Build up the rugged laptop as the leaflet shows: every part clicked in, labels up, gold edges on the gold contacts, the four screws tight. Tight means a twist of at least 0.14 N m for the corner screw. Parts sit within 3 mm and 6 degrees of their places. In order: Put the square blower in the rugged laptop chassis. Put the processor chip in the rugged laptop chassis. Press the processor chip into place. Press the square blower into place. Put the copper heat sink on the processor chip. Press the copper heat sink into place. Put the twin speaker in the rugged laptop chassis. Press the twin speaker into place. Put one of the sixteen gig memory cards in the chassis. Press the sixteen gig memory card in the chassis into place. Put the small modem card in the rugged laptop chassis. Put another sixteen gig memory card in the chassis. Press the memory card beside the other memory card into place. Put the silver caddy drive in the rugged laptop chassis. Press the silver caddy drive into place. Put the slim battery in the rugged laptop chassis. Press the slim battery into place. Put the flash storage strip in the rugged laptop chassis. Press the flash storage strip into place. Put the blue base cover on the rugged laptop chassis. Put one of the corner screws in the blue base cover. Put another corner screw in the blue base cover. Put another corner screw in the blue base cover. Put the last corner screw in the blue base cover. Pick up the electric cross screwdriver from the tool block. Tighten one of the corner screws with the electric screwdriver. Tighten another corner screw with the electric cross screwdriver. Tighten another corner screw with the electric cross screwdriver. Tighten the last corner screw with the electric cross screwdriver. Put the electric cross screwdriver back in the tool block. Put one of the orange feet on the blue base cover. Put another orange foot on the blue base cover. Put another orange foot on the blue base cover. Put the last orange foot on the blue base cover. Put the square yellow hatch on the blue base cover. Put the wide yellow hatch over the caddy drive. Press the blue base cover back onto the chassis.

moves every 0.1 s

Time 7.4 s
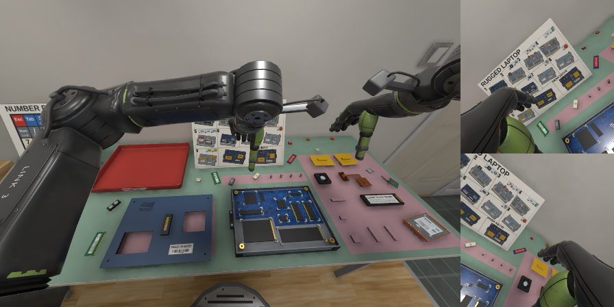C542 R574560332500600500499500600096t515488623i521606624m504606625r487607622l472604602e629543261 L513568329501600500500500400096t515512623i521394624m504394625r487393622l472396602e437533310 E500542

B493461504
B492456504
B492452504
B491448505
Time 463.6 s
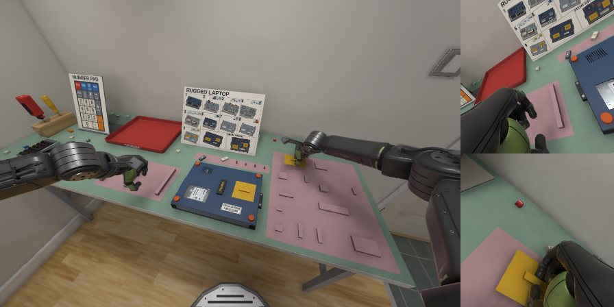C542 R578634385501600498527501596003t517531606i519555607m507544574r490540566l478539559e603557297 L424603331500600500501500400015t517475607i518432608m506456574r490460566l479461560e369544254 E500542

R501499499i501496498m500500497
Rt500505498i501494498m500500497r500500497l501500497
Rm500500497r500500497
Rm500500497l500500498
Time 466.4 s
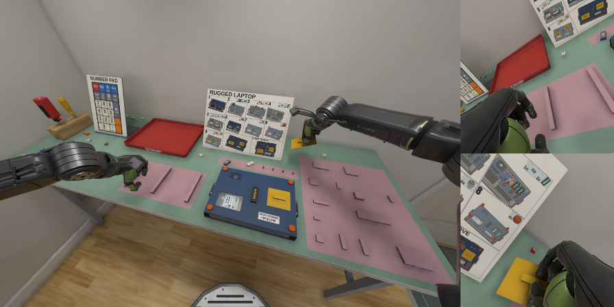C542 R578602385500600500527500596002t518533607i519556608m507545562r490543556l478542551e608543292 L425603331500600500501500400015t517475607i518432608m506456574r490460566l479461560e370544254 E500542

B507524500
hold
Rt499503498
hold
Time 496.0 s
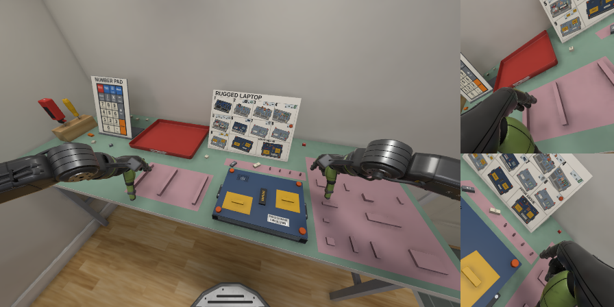C542 R573603332501600498500502600072t516488623i516606624m507543574r490540566l479539560e630547256 L423603330499600500501500400096t515512623i521394624m504393626r488393621l472396602e368547253 E500542

done
